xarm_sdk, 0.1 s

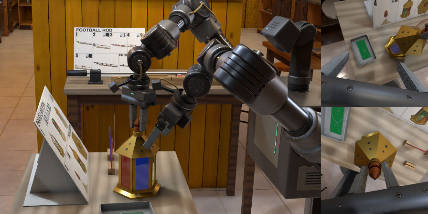R 511 -111 1038, 0 0 -100, 56 -83 0, 34. L 479 78 1064, 46 -28 -84, -53 -85 0, 110. Camera 683 1446 1559, -15 -95 -28, -99 15 3
right.set_servo_cartesian([511.3, -111.1, 1038.1, 180.0, 0.2, 34.0])
right.set_gripper_position(263)
left.set_servo_cartesian([478.5, 77.6, 1064.4, -179.9, -32.4, -31.9])
left.set_gripper_position(850)

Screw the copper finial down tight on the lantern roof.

right.set_servo_cartesian([510.6, -111.7, 1038.1, 180.0, 0.2, 67.3])
left.set_servo_cartesian([478.6, 77.6, 1064.2, -179.9, -32.4, -31.9])
